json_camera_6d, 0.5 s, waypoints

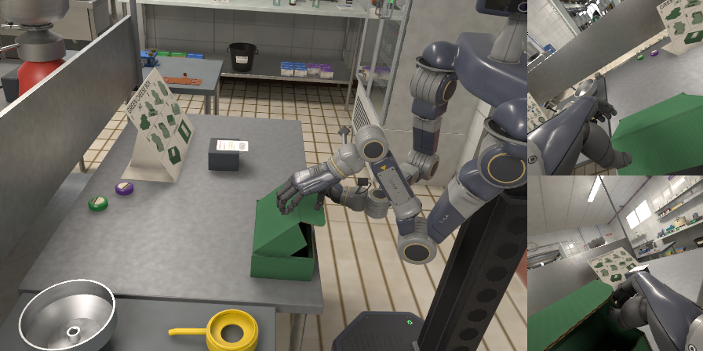R 96 49 1294, -95 31 -5, -29 -78 55, 0, tips 15 39 124, 21 56 126, 4 49 125, -12 45 121, -28 50 109. L 90 72 1080, -16 78 61, 98 7 17, 73, tips 15 -3 124, 21 -90 125, 4 -91 125, -13 -91 121, -27 -89 109. Base. Camera 840, 6 -85 -53
{"right": {"position": [0.096, 0.049, 1.294], "rotation": [-0.133, -0.540, -0.831, -0.290, -0.781, 0.554], "gripper": 0.000, "thumb": [0.015, 0.039, 0.124], "index": [0.021, 0.056, 0.126], "middle": [0.004, 0.049, 0.125], "ring": [-0.012, 0.045, 0.121], "little": [-0.028, 0.050, 0.109]}, "left": {"position": [0.090, 0.072, 1.080], "rotation": [-0.085, -0.628, 0.774, 0.983, 0.073, 0.167], "gripper": 0.073, "thumb": [0.015, -0.003, 0.124], "index": [0.021, -0.090, 0.125], "middle": [0.004, -0.091, 0.125], "ring": [-0.013, -0.091, 0.121], "little": [-0.027, -0.089, 0.109]}, "base": [0.000, 0.000, 0.000]}

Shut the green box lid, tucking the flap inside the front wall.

{"right": {"position": [0.094, 0.051, 1.297], "rotation": [-0.143, -0.532, -0.834, -0.295, -0.782, 0.549], "gripper": 0.001, "thumb": [0.010, 0.055, 0.117], "index": [0.020, 0.039, 0.119], "middle": [0.004, 0.046, 0.122], "ring": [-0.012, 0.045, 0.121], "little": [-0.028, 0.049, 0.109]}, "left": {"position": [0.094, 0.052, 1.165], "rotation": [0.032, -0.529, 0.848, 0.999, 0.026, -0.021], "gripper": 0.072, "thumb": [0.015, -0.004, 0.124], "index": [0.021, -0.090, 0.125], "middle": [0.004, -0.090, 0.125], "ring": [-0.013, -0.091, 0.121], "little": [-0.028, -0.092, 0.108]}, "base": [0.000, 0.000, 0.000]}
